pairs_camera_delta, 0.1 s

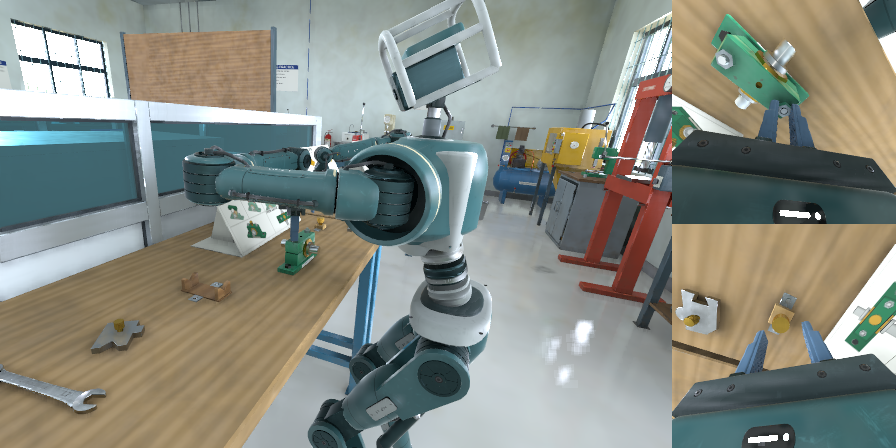R -62 -58 1246, -7 95 31, -95 3 -31, 49. L -117 31 892, -7 95 30, 18 31 -93, 16. Base. Camera 412, 6 -95 -31

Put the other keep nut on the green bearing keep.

R: position x=+0 y=+0 z=+0 | L: position x=+0 y=+2 z=+0 rotation rx=-2.1 ry=+27.1 rz=+8.1 grip=-16
